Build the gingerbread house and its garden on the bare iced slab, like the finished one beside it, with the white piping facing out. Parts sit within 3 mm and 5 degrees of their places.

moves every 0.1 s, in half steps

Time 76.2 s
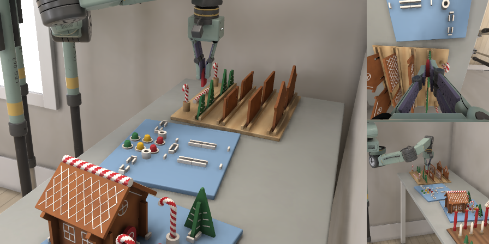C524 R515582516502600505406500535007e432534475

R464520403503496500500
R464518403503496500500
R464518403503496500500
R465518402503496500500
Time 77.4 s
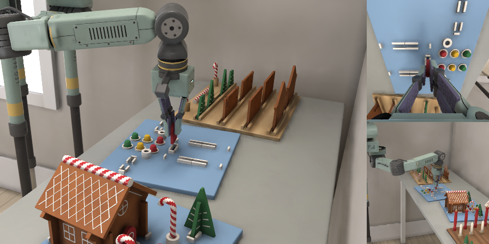C524 R497601469504599511404500530007e405552471

R500508500
R502504501
R500502500
hold
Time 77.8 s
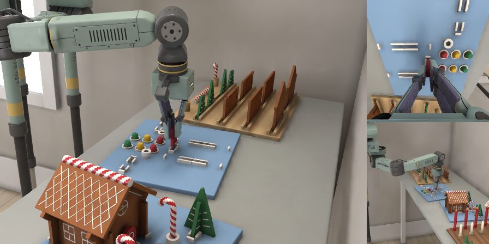C524 R497602469504599511405500530007e405552471

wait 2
R502502501
R502506501500500503500
R502510501
R500508500
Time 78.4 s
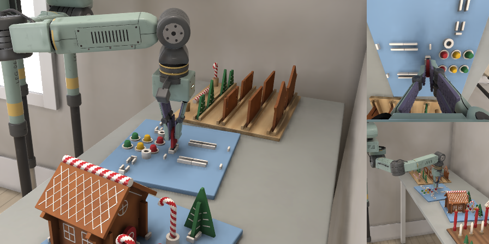C524 R497604469502599511405499530007e406553471

R500506497
R498506496
R500506497499500502500
R500504500
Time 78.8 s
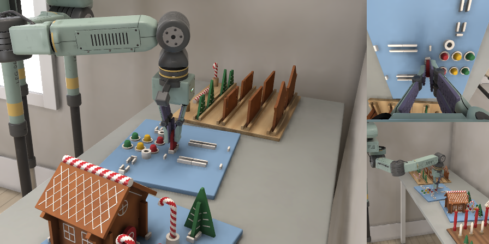C524 R497605468502599511405499530007e406553471

R502504501493500502500
R502506504488500503500
R501506506484498505500
R501506506488500503500
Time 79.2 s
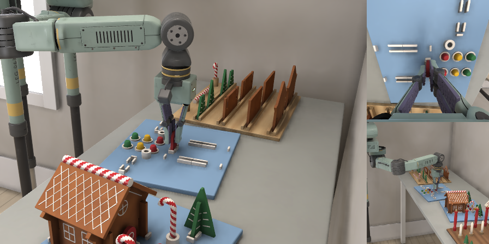C524 R497606469499600503404499529007e407551471

R500502503494500501500
R500500500
hold
hold
hold
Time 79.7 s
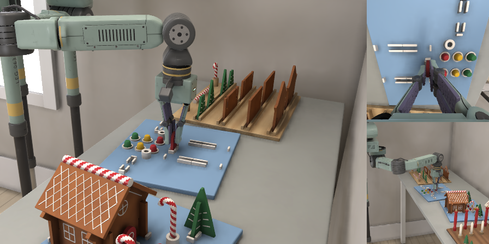C524 R497607469499600500404499529007e408550471

R500500500500500500508
hold
hold
hold
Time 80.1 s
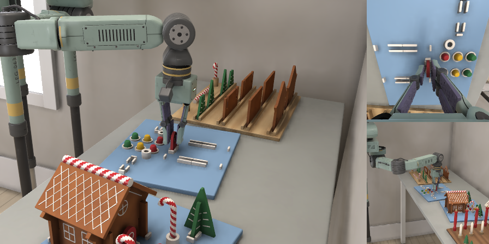C524 R497607469499600500404499529015e408550471

hold
hold
hold
hold
hold
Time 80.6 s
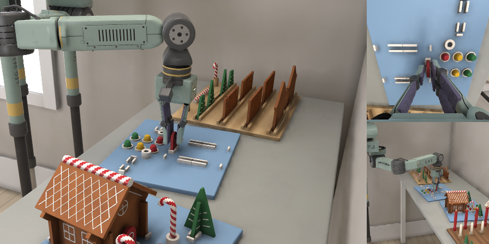C524 R497607469499600500404499529015e408550471

R500486500
R502468501500500500505
R503452502
R505446509
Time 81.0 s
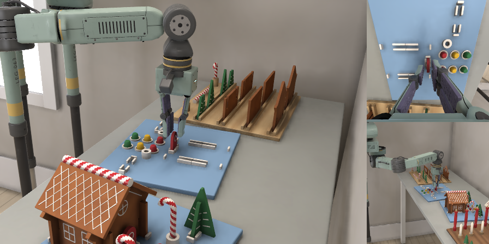C524 R498600470499600500404499529020e408547471

R521446529500502500500
R535452553
R549464571500504500500
R554480580500506500500e563482503
